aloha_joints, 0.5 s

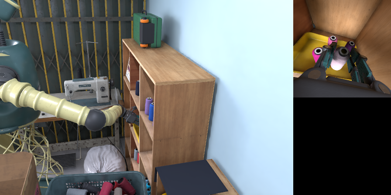R joints 72 18 75 89 12 66 99, 879 79 156, 83 2 -56, 3 -100 0, 43. Torso joints 726. Base. Camera 614 -1480 1108, 16 89 -42, 99 -17 2
[1.253, 0.320, 1.314, 1.552, 0.204, 1.160, 1.725, 0.38, 0.726, 0.000, 0.000, 0.000]

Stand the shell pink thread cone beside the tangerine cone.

[1.235, 0.409, 1.299, 1.824, 0.152, 1.359, 1.788, 0.27, 0.725, 0.000, 0.000, 0.000]
